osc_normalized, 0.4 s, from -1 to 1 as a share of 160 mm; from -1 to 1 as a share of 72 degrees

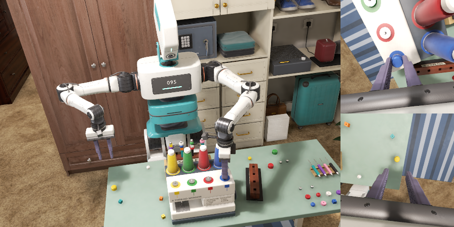R 342 -376 232, 0 0 -100, 0 -100 0, 45. L 579 169 229, 0 0 -100, -96 27 0, 28. Base. Camera 1663 -105 1270, -84 5 -54, 11 99 -9

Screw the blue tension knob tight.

[0.000, 0.000, 0.000, 0.000, 0.000, 0.000, 0.30, 0.000, 0.000, 0.000, 0.001, 0.000, -0.181, 0.70, 0.000, 0.000, 0.000]
